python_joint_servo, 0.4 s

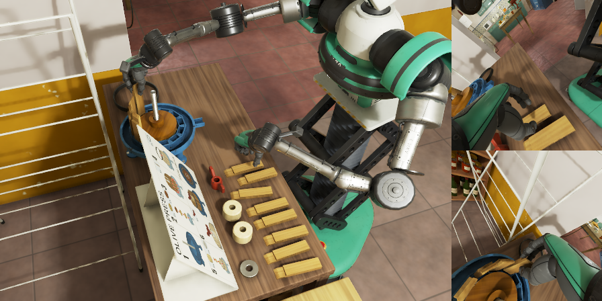R joints 76 27 -55 68 25 -109 88, 637 -276 202, 0 1 -100, 37 -93 -1, 10, tips 15 34 124, 24 58 126, 6 59 126, -10 42 56, -22 41 51. L joints 46 35 -58 106 78 -72 -44, 385 6 49, 0 0 -100, 15 99 0, 35, tips 15 -22 124, 24 -71 125, 6 -72 125, -10 -40 66, -21 -39 59. Torso joints 270. Base. Camera 877 710 1018, -33 -59 -74, -88 47 2
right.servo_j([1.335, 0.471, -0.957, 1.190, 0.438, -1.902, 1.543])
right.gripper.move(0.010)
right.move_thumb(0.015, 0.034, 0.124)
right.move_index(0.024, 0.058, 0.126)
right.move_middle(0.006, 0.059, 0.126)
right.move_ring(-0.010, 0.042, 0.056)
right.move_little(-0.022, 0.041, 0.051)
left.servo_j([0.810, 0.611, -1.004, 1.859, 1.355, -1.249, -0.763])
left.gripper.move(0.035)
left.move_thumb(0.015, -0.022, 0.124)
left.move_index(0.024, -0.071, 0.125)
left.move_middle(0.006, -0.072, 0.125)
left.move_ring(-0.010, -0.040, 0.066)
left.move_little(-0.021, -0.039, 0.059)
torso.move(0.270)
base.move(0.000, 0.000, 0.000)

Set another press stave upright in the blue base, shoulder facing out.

right.servo_j([1.333, 0.459, -0.973, 1.177, 0.419, -1.906, 1.551])
right.gripper.move(0.000)
right.move_thumb(0.016, 0.043, 0.122)
right.move_index(0.023, 0.053, 0.124)
right.move_middle(0.007, 0.054, 0.123)
right.move_ring(-0.011, 0.042, 0.056)
right.move_little(-0.021, 0.041, 0.051)
left.servo_j([0.789, 0.607, -1.016, 1.837, 1.340, -1.224, -0.788])
left.gripper.move(0.034)
left.move_thumb(0.015, -0.021, 0.124)
left.move_ring(-0.010, -0.041, 0.066)
left.move_little(-0.021, -0.039, 0.058)
